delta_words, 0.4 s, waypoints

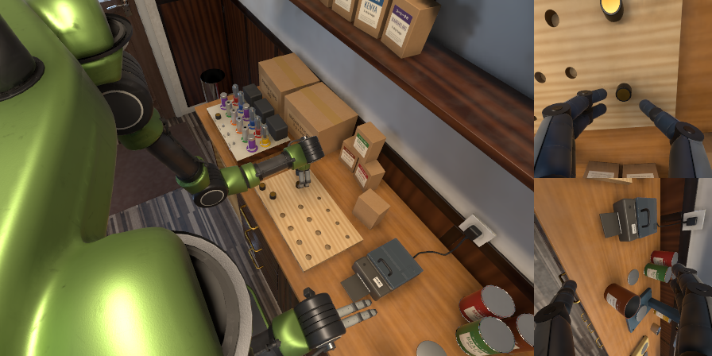R 177 789 136, 64 73 24, 69 -68 26, 126, tips 0 -75 146, 12 74 147, -12 74 147. L 114 927 672, 2 100 -7, -23 7 97, 44, tips 0 31 146, 12 -30 146, -12 -30 146. Base. Camera 996, -2 81 59, 100 2 0

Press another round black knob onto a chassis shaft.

R right 0i500500500m500500500 L left 1 down 7 away 1 tipaway 0 close 1t500499499i500501500m500500500 B500500500
